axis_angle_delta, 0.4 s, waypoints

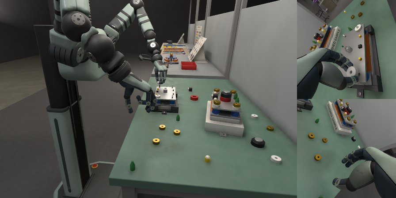R 373 -388 1017, 0 0 -100, 94 34 0, 38, tips 12 14 104, 20 64 105, 5 65 105, -8 34 55. L 400 130 953, 0 -2 -100, -62 79 -1, 20, tips 13 -22 104, 20 -54 106, 5 -54 105, -8 -36 47. Base. Camera 459 -885 1248, -11 92 -37, 99 12 1

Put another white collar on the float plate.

right position: 0.0 -0.1 0.0; rotation: 0.70 0.00 0.71 0.6; thumb: 0.0 0.0 0.0; index: 0.0 0.0 0.0; middle: 0.0 0.0 0.0; ring: 0.0 0.0 0.0
left position: 0.0 0.0 -1.2; rotation: 0.49 -0.21 0.85 0.6; gripper: 0.5; thumb: 0.1 -0.8 -0.2; index: -0.1 0.5 -0.1; middle: -0.1 0.3 -0.1; ring: 0.0 0.1 0.1
base: 0.0 0.0 0.0
